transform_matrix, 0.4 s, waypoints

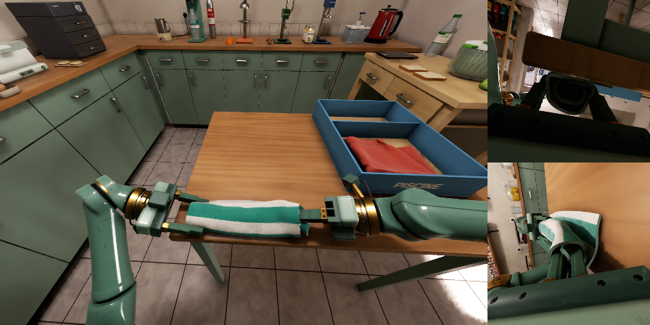R 408 -99 42, 14 90 -42, 20 -44 -88, 9. L 408 118 23, 1 -94 -34, 100 2 -2, 62. Base. Head 3 46. Camera 231 4 396, 70 4 -72, 5 -100 0
right matrix: 0.970 0.199 0.142 0.408 -0.040 -0.441 0.897 -0.099 0.241 -0.875 -0.419 0.042; gripper: 0.009
left matrix: -0.026 1.000 0.007 0.408 0.342 0.016 -0.940 0.118 -0.939 -0.022 -0.342 0.023; gripper: 0.062
base: 0.000 0.000 0.000
head: 0.052 0.798

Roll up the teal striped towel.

right matrix: 0.970 0.195 0.142 0.408 -0.042 -0.442 0.896 -0.099 0.237 -0.876 -0.421 0.041; gripper: 0.006
left matrix: -0.024 1.000 0.007 0.403 0.342 0.015 -0.940 0.117 -0.940 -0.020 -0.342 0.023; gripper: 0.051
